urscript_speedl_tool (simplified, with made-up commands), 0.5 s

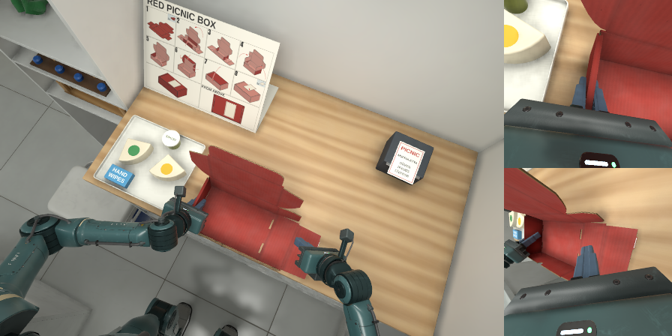R 126 880 109, -40 75 52, 88 47 -1, 0. L -154 937 232, 26 78 57, 91 1 -42, 9. Base. Camera 967, 0 94 34, 100 0 0

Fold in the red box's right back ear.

right: speedl(in_tool([0.017, 0.038, 0.026, -0.15, 0.36, -0.48]), a=5)
right: rq_move(250)
left: speedl(in_tool([0.000, 0.000, 0.000, 0.00, 0.00, 0.00]), a=5)
left: rq_move(243)
set_base([0.000, 0.000, 0.000])
